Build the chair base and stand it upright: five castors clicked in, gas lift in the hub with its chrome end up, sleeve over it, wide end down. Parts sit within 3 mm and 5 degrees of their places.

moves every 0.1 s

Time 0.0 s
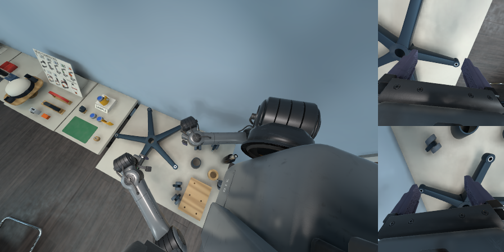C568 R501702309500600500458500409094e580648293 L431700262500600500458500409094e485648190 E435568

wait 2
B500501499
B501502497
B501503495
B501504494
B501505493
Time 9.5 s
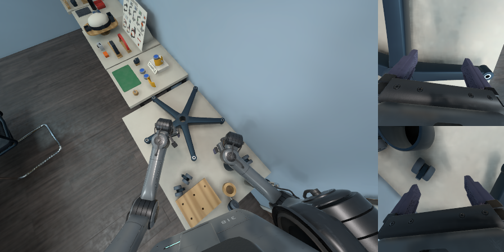C569 R553701287500600500406500466094e598648220 L471699304500600500406500466094e458648215 E480569

R500486500e499486500 L500487500e500485500
R500479501e500480501 L500480501e500480500
R500475501e504478503 L500475500e500479500
R500475500e505478503 L500474500e500479500
R500478499e501479500 L500479500e500480500
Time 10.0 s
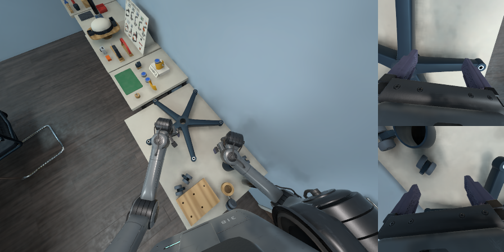C569 R553699288500600500406500466094e600649221 L471698305500600500406500466094e458649215 E480569

R499481499e499480499 L500481500e500480500
R500482500e498481499 L500481500e500480500
R500485501e495482497 L500485500e500480500
R500492500e493488496 L500493500e500486500
hold
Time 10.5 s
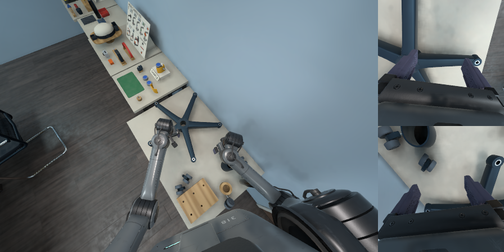C569 R553702288500600500406500466094e598648220 L471700305500600500406500466094e458648215 E480569

hold
hold
hold
hold
hold
hold
R500500500 L500500500
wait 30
E503497
E515481
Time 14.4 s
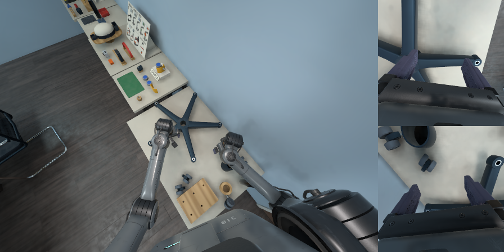C569 R553701287500600500406500466094e598648219 L471700305500600500406500466094e458648215 E480569

E534456
E556426
E578397
E597372
E611353
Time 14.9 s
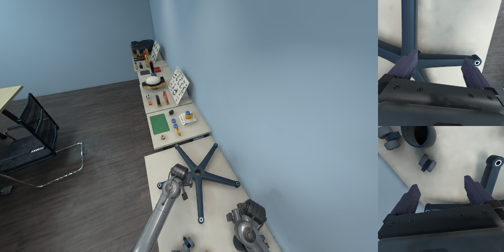C545 R567709263500600500400500497094e588656185 L495708305500600500400500497094e454656224 E499545

E619341
E621338
E618343
E609355
E594375
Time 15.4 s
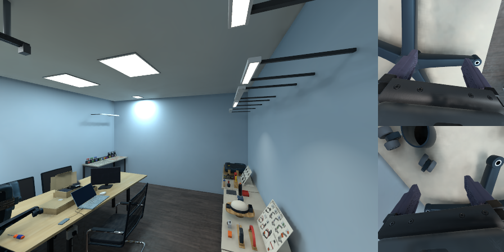C496 R574728217500600500419500558094e544674141 L542726294500600500419500558094e460674254 E535496

E574402
E551433
hold
hold
hold
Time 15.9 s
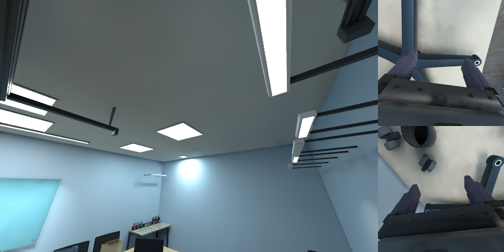C475 R568734202500600500438500578094e518681138 L558733285500600500438500578094e469681269 E551475

hold
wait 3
E498503
E488519
E472544
E453574
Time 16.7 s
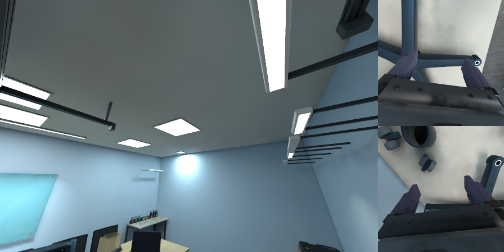C478 R569733204500600500434500576094e522680138 L556732287500600500435500576094e467680267 E549478

E435603
E419628
E407647
E400659
E398662
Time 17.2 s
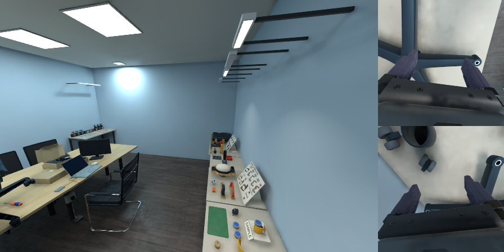C518 R575719229500600500409500541094e561666150 L528718299500600500409500541094e456666243 E524518

E401657
E409644
E422624
E438599
E457568
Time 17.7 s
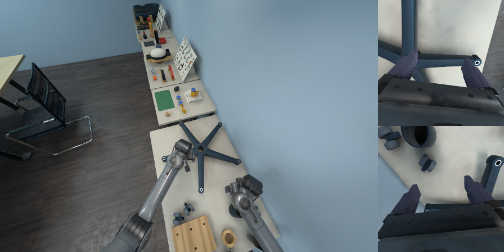C561 R566703269500600500400500494094e590650191 L492702308500600500400500494094e454650226 E497561

hold
hold
hold
hold
hold
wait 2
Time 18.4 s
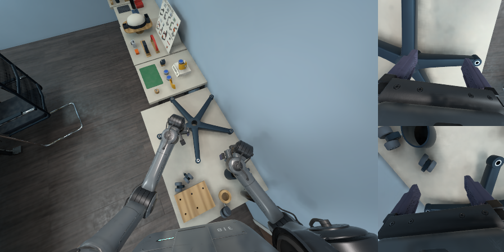C569 R563701276500600500401500485094e593648201 L486700309500600500401500486094e455648224 E492569

B499502500
B494511500
B487525500
B481538500
B477546500
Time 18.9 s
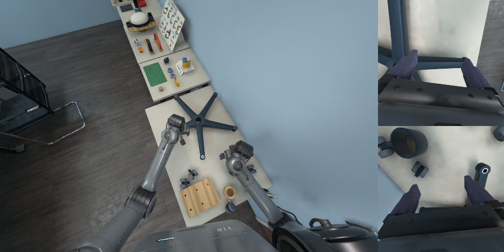C569 R563701276500600500401500485094e595648202 L486700309500600500401500486094e457648226 E492569

B475547500
B477543500
B482534500
B489521500
B497508499
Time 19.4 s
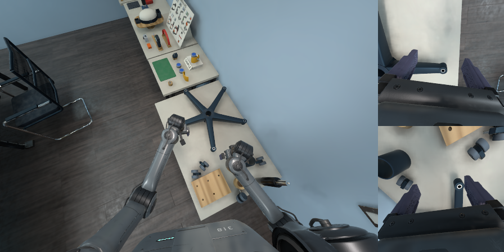C569 R562702276500600500401500485094e594648201 L485700309500600500401500486094e456648224 E492569

B503502495
B507504486
B511510477
B514515468
B517519460
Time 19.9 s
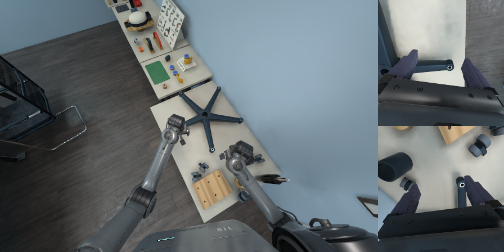C569 R563701276500600500401500485094e594648201 L486700309500600500401500486094e456648222 E492569

B520523452
B524526445
B527528439
B529530434
B531532429
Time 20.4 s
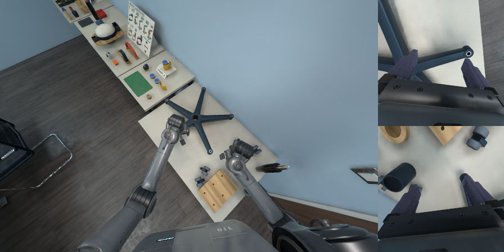C569 R563701276500600500401500485094e595648202 L486700309500600500401500486094e456648221 E492569

B534534425
B535535422
B536535421
B536535420
B536536420
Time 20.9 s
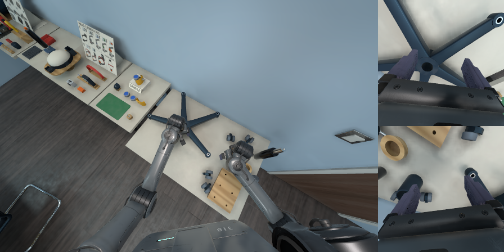C569 R563701276500600500401500485094e595648202 L486700309500600500401500486094e457648221 E492569

B535535421
B535534423
B533533426
B531532430
B529529435
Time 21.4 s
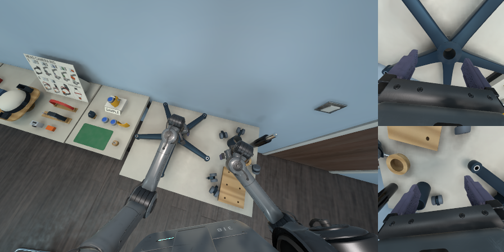C569 R563701276500600500401500485094e595648201 L486700309500600500401500486094e456648222 E492569

B526527440
B523524447
B520521455
B516517462
B512514470
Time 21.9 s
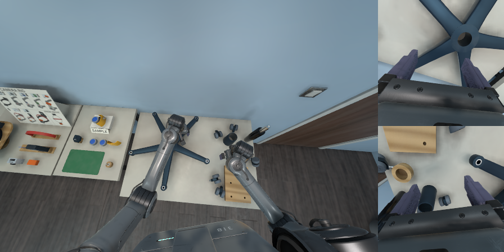C569 R563701276500600500401500485094e594648201 L486700309500600500401500486094e456648223 E492569

B509510479
B506506488
hold
hold
hold
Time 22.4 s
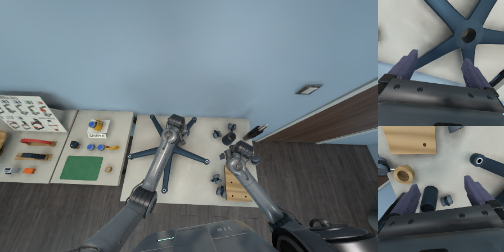C569 R563701276500600500401500485094e593648201 L486700309500600500401500486094e455648224 E492569

hold
hold
R500501500 L500501500
R500506500e500506500 L500506500e500506500
R500514500e501514500 L500514500e500514500
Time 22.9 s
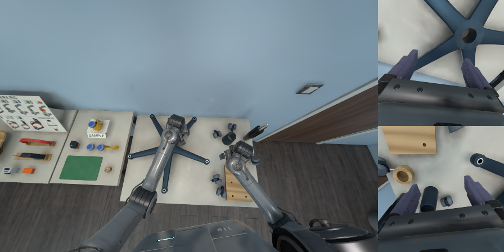C569 R563702276500600500401500485094e593647200 L486700309500600500401500486094e455647224 E492569

R500521500e499520500 L500521500e500520500
R500525500e494522498 L500525500e500521500
R500525500e494522497 L500525500e500521500
R500522499e499521499 L500521500e500521500
R500520500e501520500 L500520500e500521500
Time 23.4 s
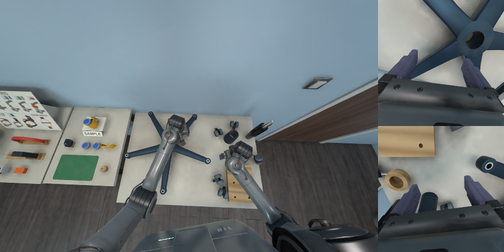C569 R563703276500600500401500486094e591647200 L486702309500600500401500486094e455647224 E492569

R500519500e502520501 L500519500e500520500
R500515500e507518503 L500515500e500520500
R500507500e508511503 L500507500e500513500
hold
hold
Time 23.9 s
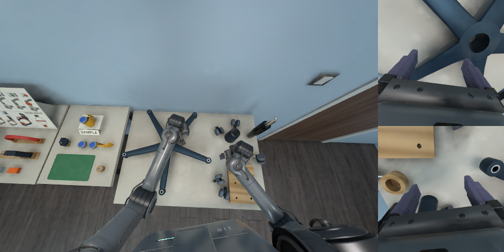C569 R563701276500600500401500485094e593648201 L486700309500600500401500485094e455648224 E492569

hold
hold
R504497515505501497484 L498486500502498500500
R509493532512502494500 L492472500504495501500
R513488549521504490500 L472471498505492501500
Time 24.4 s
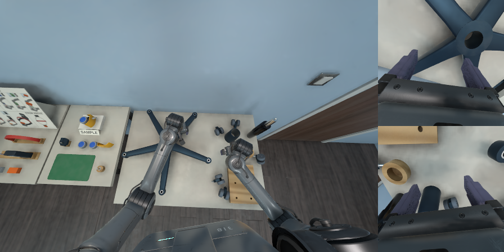C569 R566699285506599512401508488086e593648203 L483692309499600504402500481094e453649223 E492569

R516485560528506487500 L451476495506490501500
R516483565529506487500 L440481492507490502500
R516483565526507489500 L437486492508490503500
R517485563518507495500 L436489493507489503500
R518488560507507502500 L436491493507489503500
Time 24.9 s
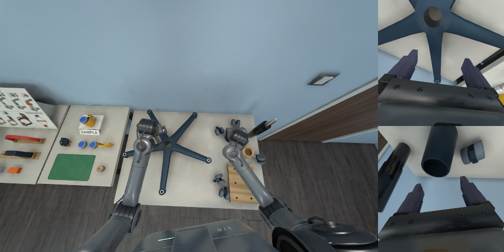C569 R575691320526583549404525508078e587651213 L450683305493598517408500461094e439652211 E492569

R522495557493508509500 L437492492507490504500
R525504551483508515500 L437493490507490504500
R528519538477507517500 L437492488507489504500
R528534522474505517500 L437492484506489504500
R519537509480504513500 L439493480506490505500
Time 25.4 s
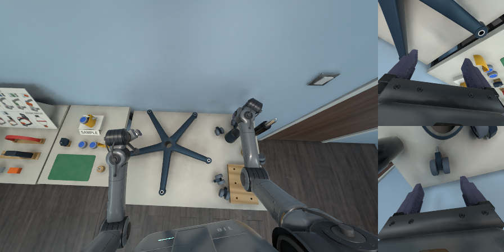C569 R589701341505599513401503516078e571647245 L415679298482595527417500444094e431652197 E492569

R507531502488502508500 L441493478506490505500
R501520497494501503500 L439493474506489505500
R500507499 L440493473506489506500
L443493472506490506500
R501500500 L443492470506490506500
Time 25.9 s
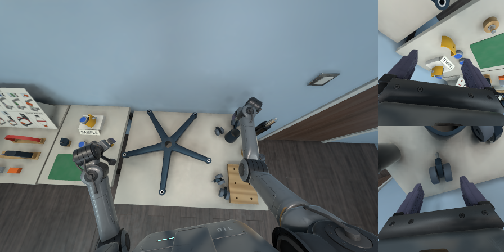C569 R589707341501600505402500517078e569644253 L382675283467588533430500429094e432652185 E492569

R501500499500500500500 L445493467505489506500
L445493465505489506500
L446492464505489507500
R500500501 L447492464505489507500
L446493462504490507500e511502512
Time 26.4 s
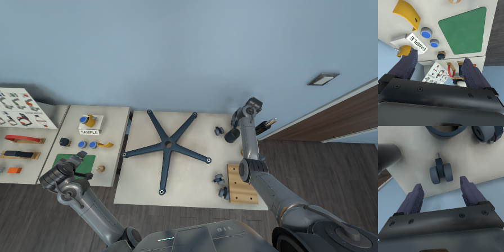C569 R589707341501600505402500517078e569644253 L352670263450580533446500416094e443653186 E492569

L447493462504490507500
L448492462504489507500
L450493463503489507500
L458494469502492506500
L469495477502494504500
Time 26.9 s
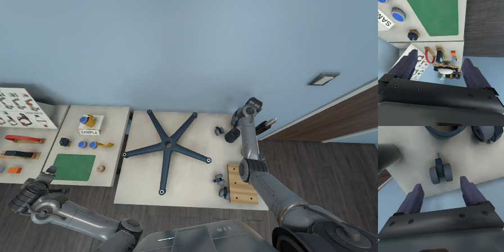C569 R589707341501600505402500517078e569644253 L326667243436572527461500408094e442653193 E492569

L484498489501496502500
L495500497
hold
hold
R500515502493499501500
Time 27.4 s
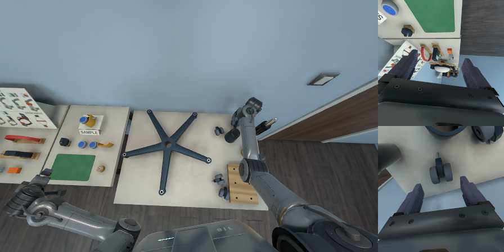C569 R589708341501600503401500517078e569644253 L324666241435571526463500407094e440653194 E492569

R500531504486497502500
R500536504487497502500
R500537500491498502500e509473535
R499533495495499501500e510481522
R499524495e507488513
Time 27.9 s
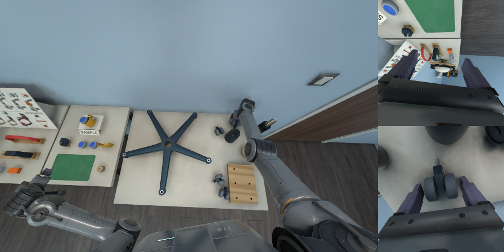C569 R589727341498599485401500513078e573631271 L324666242434571526463500407094e440653193 E492569

R499512497e502495506
R500503500e501499502
R500501500e501501500
Re501501500
hold
R500500500500500500460
R500500500500500500460
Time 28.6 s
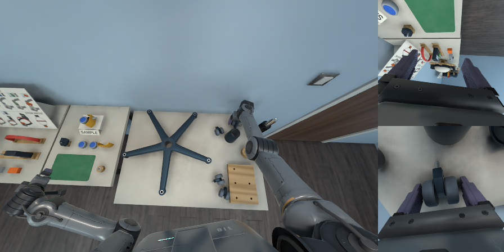C569 R589729341498599486401500513078e573629273 L324666242434571526463500407094e440653193 E492569

R500500500500500500460
hold
R500500499500500500460
R500500500500500500460
R500498500500500500490
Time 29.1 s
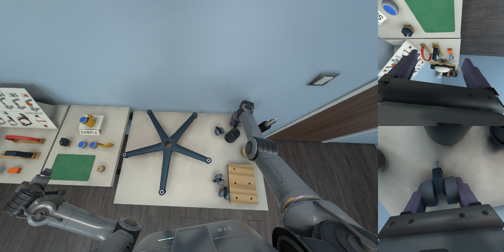C569 R589729341498599486401500513060e573630273 L324666242434571526463500407094e440653194 E492569

R500488500500500500490
R499475500500500500490
R497458499
R493447498502498498500
R485450497508494495500
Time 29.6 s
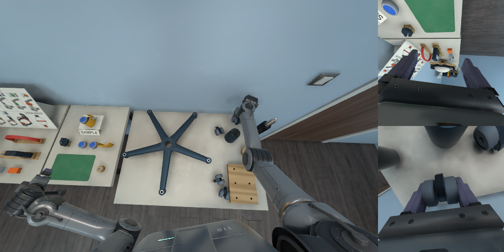C569 R588712341500599488401501512060e572639262 L324666242434571526463500407094e440653193 E492569

R477458496513490492500
R471462493517486489500
R465461491521481485500
R459464486521479482500
R458472478518478482500 L501500500
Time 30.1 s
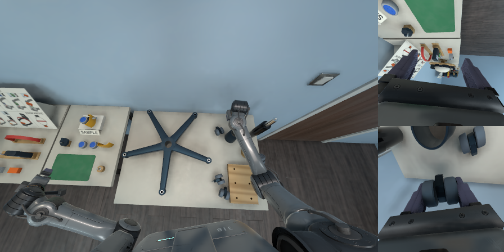C569 R571689336522595524404525488060e585648239 L324666242435571526463500407094e440653194 E492569

R462480472514477483500
R463486462508476485500e559471508
R464492452501475487500e544472512
R466498445492474492500e520489498
R467502442485474497500
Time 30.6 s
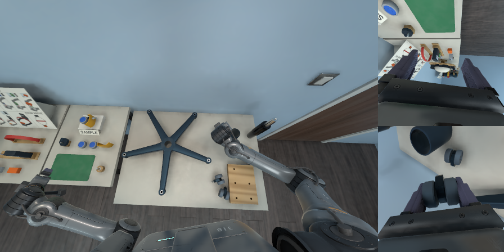C569 R550682313527585545428549451060e611635241 L324666242435571526463500407094e440653193 E492569

R465505438479474502500
R467506438476475506500
R468510438477478509500
R469514441479481510500
R477519456484486509500
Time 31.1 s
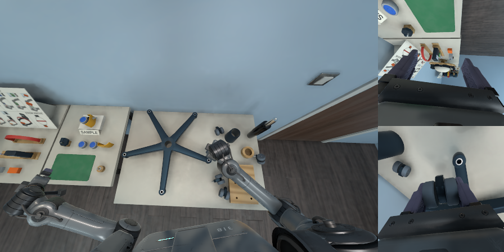C569 R532687279501599512456512411060e593649209 L324666242434571526463500407094e440653194 E492569

R487523475490491506500
R495517490495495503500
R499506498
hold
hold
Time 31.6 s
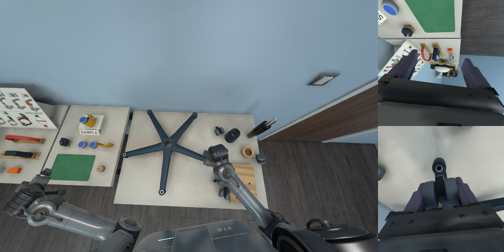C569 R529694272494600502463500407060e584650199 L324666242434571526463500407094e440653193 E492569

hold
hold
R508503498
R514506496501501499500
R511507496
R504508499
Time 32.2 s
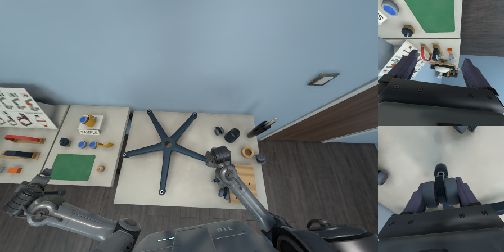C569 R533696271495600503462501407060e586649196 L324666242435571526463500407094e440653194 E492569

R500509500
R499510500
R500509500
R499508501
R492508503
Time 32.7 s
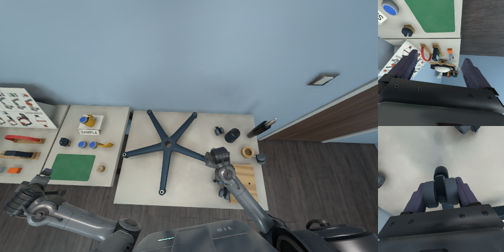C569 R533701271495600503462501407060e583649194 L324666242434571526463500407094e440653193 E492569

R486509506
R487510505
R493511503
R500512499
R504514498
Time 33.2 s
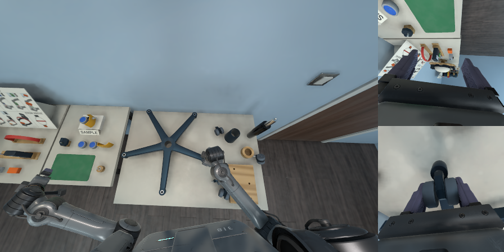C569 R528706273495600503462501407060e580650196 L324666242435571526463500407094e440653193 E492569

R505517497
R506518497
R504517498
R503514498
R501512499
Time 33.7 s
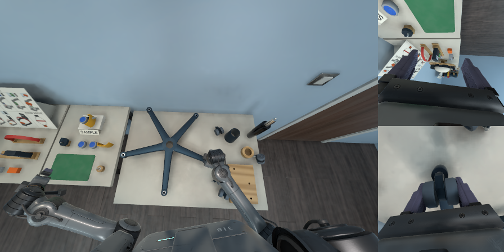C569 R532715271495600503462501407060e576650191 L324666242435571526463500407094e440653193 E492569

R499511500
R498510501
R498513501
hold
R497513500
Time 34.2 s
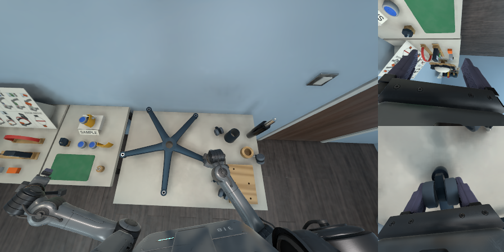C569 R532716271495600503462500407060e574650190 L324667242435571526463500407094e440653193 E492569

hold
hold
R498507499
R498501498501500500500
R496493493501503501500
R493484485501506501500
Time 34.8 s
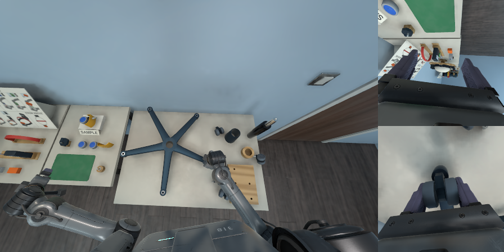C569 R531714269494600504459502409060e576649189 L324666242434571526463500407094e440653193 E492569

R490479473501511502500
R488479462501515502500
R485485455501518502500
R482492453501519503500
R481496457501517503500
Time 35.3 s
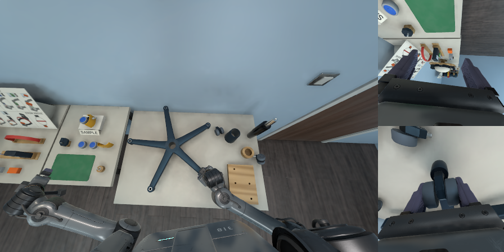C569 R522706248492599510430501429060e598645195 L324666242435571526463500407094e440653193 E492569

R482499463501513501500
R481499468501512501500
R478499470501513501500e498499569
R477499471501514501500e485499568
R474499473501515501500e467502556
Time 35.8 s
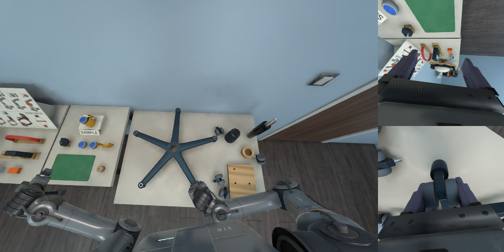C569 R510706232493599515413501451060e601644230 L324666242434571526463500407094e440653193 E492569

R467499472502518501500e448505549
R463498476502519501500e441506532
R468498482502516501500e449506515
R478498489501511500500e466504504
R491499495e484502500
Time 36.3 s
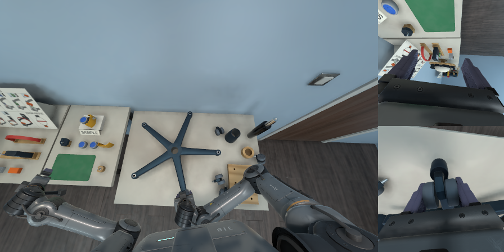C569 R494706222496598520403501476060e575647246 L324666242434571526463500407094e440653193 E492569

R499499498e495501500
R501499499500501500500e499500501
Re498500502
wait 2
R501499500500501500518
hold
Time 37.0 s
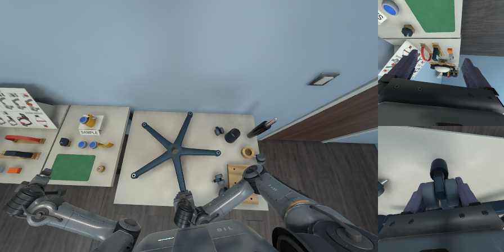C569 R494706222496598520403501476060e574647245 L324666242434571526463500407094e440653193 E492569

hold
hold
hold
hold
R500495499
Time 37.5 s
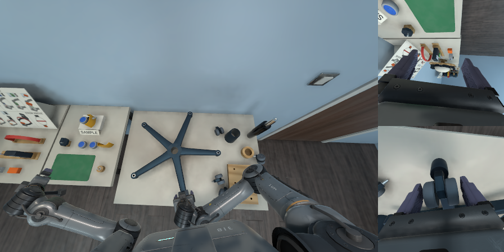C569 R495706222496598520403501477078e574647246 L324666242434571526463500407094e440653193 E492569

R500482496
R497472503502497500500
R489471525507489500500
R482478545512480499500
R478489557517470497500
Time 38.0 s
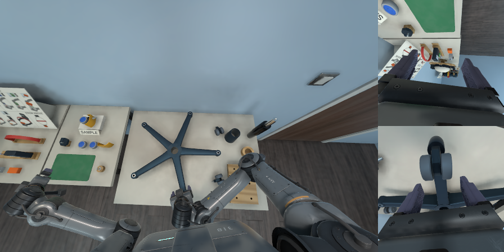C569 R490693232492596529408504461078e569641258 L324666242434571526463500407094e440653193 E492569

R478499561520463494500
R482503560521460492500
R486504557520459489500
R491505555519459486500
R496505552518459484500
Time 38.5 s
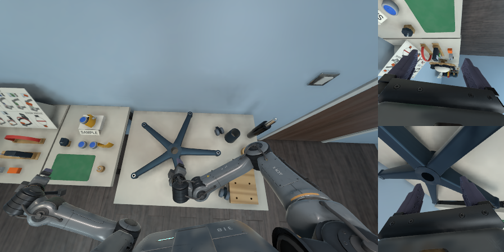C569 R481694264477583551461541417078e575633268 L324666242434571526463500407094e440653193 E492569

R501505549516459481500
R507505547514459478500
R512506545512460477500
R517506545509460475500
R522506543506460473500
